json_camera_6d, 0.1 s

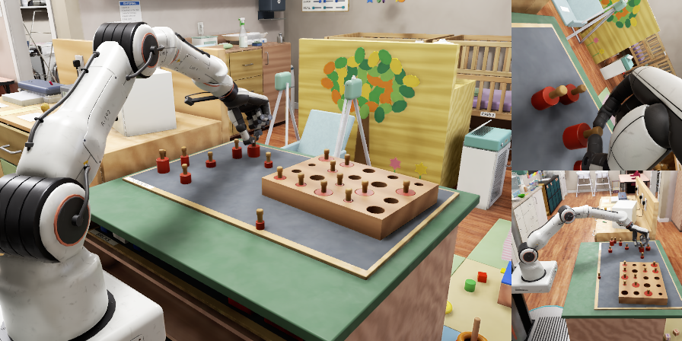R 3 -90 1422, 37 89 26, 40 -41 82, 2, tips 25 49 154, 26 80 157, 9 64 89, -14 61 80, -31 60 72. Base. Camera 494, -3 -94 -35
{"arm": {"position": [0.003, -0.090, 1.422], "rotation": [-0.838, 0.198, 0.509, 0.401, -0.410, 0.819], "gripper": 0.002, "thumb": [0.025, 0.049, 0.154], "index": [0.026, 0.080, 0.157], "middle": [0.009, 0.064, 0.089], "ring": [-0.014, 0.061, 0.080], "little": [-0.031, 0.060, 0.072]}, "base": [0.000, 0.000, 0.000]}

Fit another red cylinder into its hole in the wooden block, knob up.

{"arm": {"position": [0.003, -0.100, 1.417], "rotation": [-0.838, 0.198, 0.509, 0.401, -0.410, 0.819], "gripper": 0.000, "thumb": [0.025, 0.056, 0.152], "index": [0.027, 0.072, 0.153], "middle": [0.009, 0.064, 0.088], "ring": [-0.014, 0.061, 0.079], "little": [-0.031, 0.060, 0.072]}, "base": [0.000, 0.000, 0.000]}
